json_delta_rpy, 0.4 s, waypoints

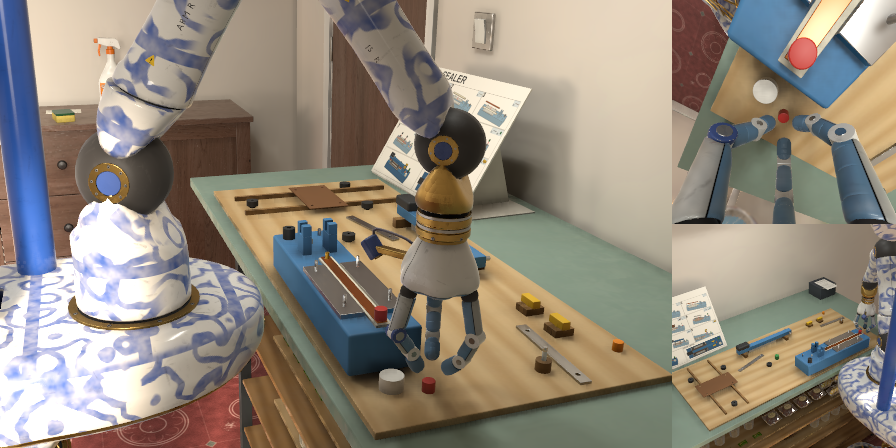R 375 -206 55, -1 1 -100, 100 9 -1, 24, tips 0 -20 147, 17 10 147, -17 10 147. Base. Camera 13 -872 470, 32 89 -32, 94 -33 2

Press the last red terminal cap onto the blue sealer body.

{"arm": {"position": {"x": -0.5, "y": 0.4, "z": -26.7}, "grip": 0.10, "thumb": {"thumb_x": 0.0, "thumb_y": 6.4, "thumb_z": 0.0}, "index": {"index_x": -5.1, "index_y": -3.1, "index_z": 0.1}, "middle": {"middle_x": 4.0, "middle_y": -2.0, "middle_z": 0.0}}, "base": {"forward": 0.0, "left": -0.2, "turn_left": 0.0}}
